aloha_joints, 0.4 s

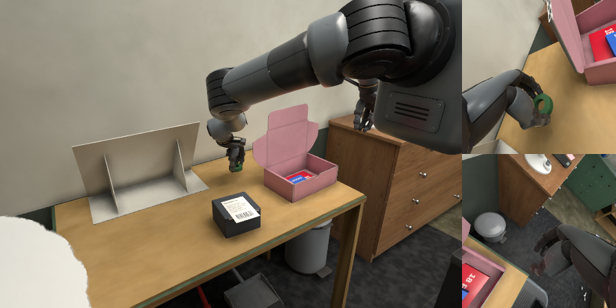R joints 68 79 -83 112 -105 82 -45, 448 -244 236, -4 34 -94, 10 -94 -34, 26, tips 16 26 124, 25 68 125, 6 68 125, -13 41 66. L joints 59 40 -83 62 101 -26 -30, 672 155 83, 2 0 -100, -64 77 -2, 44, tips 17 -15 123, 26 -76 124, 6 -76 124, -13 -42 57. Torso joints 764. Base. Camera -235 615 592, 82 -40 -41, -45 -89 -3
[1.030, 0.700, -1.441, 1.087, 1.756, -0.455, -0.522, 0.46, 0.017, -0.015, 0.123, 0.026, -0.076, 0.124, 0.006, -0.076, 0.124, -0.013, -0.042, 0.057, 1.191, 1.384, -1.445, 1.963, -1.836, 1.426, -0.793, 0.27, 0.016, 0.026, 0.124, 0.025, 0.068, 0.125, 0.006, 0.068, 0.125, -0.013, 0.041, 0.066, 0.764, 0.000, 0.000, 0.000]

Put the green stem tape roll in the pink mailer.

[1.130, 0.865, -1.504, 1.333, 1.658, -0.462, -0.290, 0.30, 0.018, -0.029, 0.122, 0.025, -0.070, 0.123, 0.006, -0.069, 0.122, -0.013, -0.041, 0.057, 1.195, 1.368, -1.442, 1.933, -1.831, 1.429, -0.809, 0.26, 0.016, 0.026, 0.123, 0.026, 0.067, 0.125, 0.006, 0.068, 0.125, -0.013, 0.041, 0.066, 0.763, 0.000, 0.000, 0.000]
